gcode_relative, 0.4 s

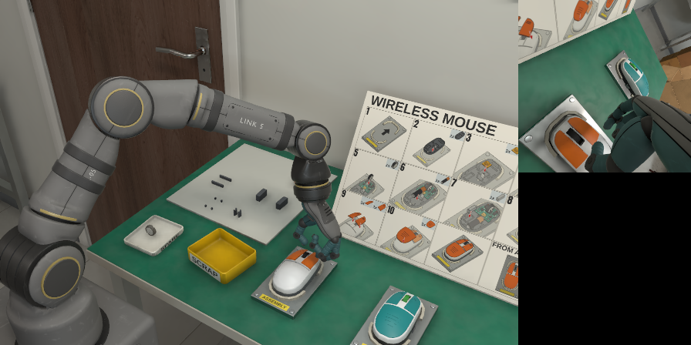R 423 -254 67, -19 37 -91, -9 -93 -36, 12, tips 15 22 91, 14 57 92, 5 37 60. Base. Camera -257 -627 756, 68 48 -55, 56 -83 -2

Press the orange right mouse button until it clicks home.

G91 G1 X0.2 Y-0.1 Z1.3 A0.0 B0.0 C0.0 S12.5
